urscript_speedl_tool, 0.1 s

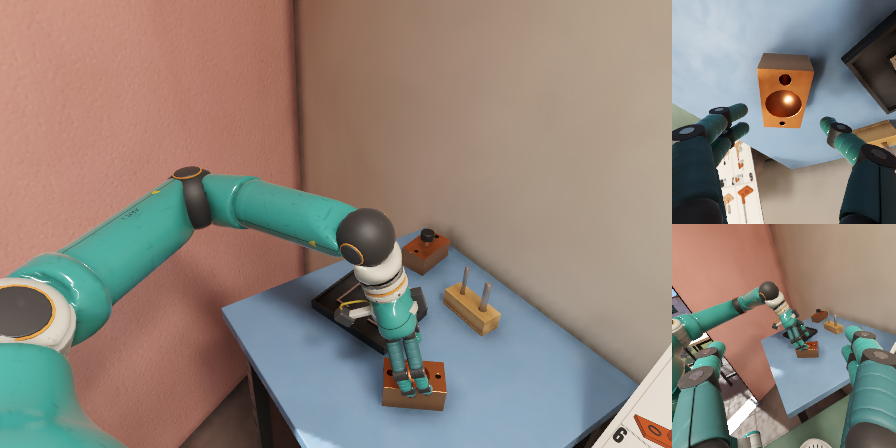R 157 383 180, -24 9 97, 94 26 21, 126, tips 0 -75 146, 12 74 147, -12 74 147. L 121 580 487, 35 94 -2, 9 -1 100, 79, tips 0 49 145, 12 -47 146, -12 -47 146. Base. Camera 656, 0 57 82, 100 0 0

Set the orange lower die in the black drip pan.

speedl(in_tool([0.000, 0.000, 0.000, 0.00, 0.00, 0.00]), a=5) # right
rq_move(0) # right
set_thumb([0.000, 0.000, 0.000]) # right
set_index([0.000, 0.000, 0.000]) # right
set_middle([0.000, 0.000, 0.000]) # right
speedl(in_tool([0.019, -0.003, 0.031, 0.02, 0.03, -0.02]), a=5) # left
rq_move(101) # left
set_thumb([0.000, -0.030, 0.000]) # left
set_index([0.000, 0.027, 0.000]) # left
set_middle([0.000, 0.026, 0.000]) # left
set_base([0.000, 0.000, 0.00])
